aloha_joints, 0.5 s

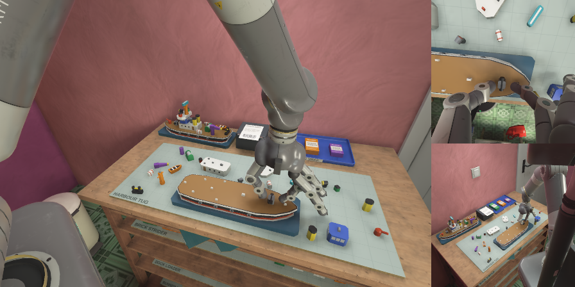R joints 9 32 3 109 -12 46 42, 569 -56 80, -1 2 -100, 48 -87 -2, 30, tips 0 -27 176, 30 120 161, 0 26 178, -30 117 163. Torso joints 702. Base. Camera 191 -269 505, 56 64 -53, 73 -68 -5
[0.158, 0.550, 0.045, 1.909, -0.217, 0.807, 0.741, 0.19, 0.000, -0.027, 0.176, 0.030, 0.120, 0.161, 0.000, 0.026, 0.178, -0.030, 0.117, 0.163, 0.702, 0.000, 0.000, 0.000]

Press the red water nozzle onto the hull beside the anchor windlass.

[0.314, 0.625, 0.093, 1.698, -0.322, 0.970, 0.296, 0.21, 0.000, -0.028, 0.176, 0.030, 0.124, 0.158, 0.000, 0.027, 0.178, -0.030, 0.126, 0.156, 0.702, 0.000, 0.000, 0.000]
